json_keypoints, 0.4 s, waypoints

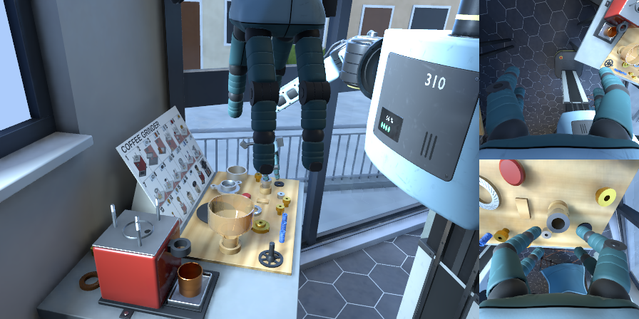R 156 -580 81, -20 6 -98, -28 -96 0, 50, tips 19 -33 131, 19 33 131, -19 33 131, -19 -33 131. L 383 151 506, 0 0 -100, 0 -100 0, 112, tips 19 66 131, 19 -66 131, -19 -66 131, -19 66 131. Base. Camera 460 435 605, -17 -89 -42, -99 17 3
{"right": {"points": [179.7, -587.3, 198.3, 165.3, -546.8, 81.0, 145.8, -613.7, 81.0], "thumb": [18.6, -33.4, 131.3], "index": [18.6, 32.5, 131.3], "middle": [-18.6, 32.7, 130.8], "ring": [-18.6, -32.8, 130.8]}, "left": {"points": [382.7, 151.3, 626.4, 382.6, 85.4, 506.4, 382.4, 217.1, 506.3], "thumb": [18.6, 66.1, 131.0], "index": [18.6, -66.1, 131.1], "middle": [-18.6, -66.1, 131.1], "ring": [-18.6, 66.1, 131.0]}, "base": [0.0, 0.0, 0.000]}

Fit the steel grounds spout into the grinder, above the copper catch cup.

{"right": {"points": [180.7, -586.6, 182.5, 165.9, -546.1, 65.2, 146.5, -613.0, 65.2], "thumb": [17.9, -32.9, 131.2], "index": [18.6, 33.0, 131.5], "middle": [-18.6, 32.9, 130.8], "ring": [-18.6, -33.1, 130.9]}, "left": {"points": [382.6, 151.0, 626.2, 382.5, 85.1, 506.3, 382.4, 216.8, 506.2]}, "base": [0.7, 0.4, 0.000]}
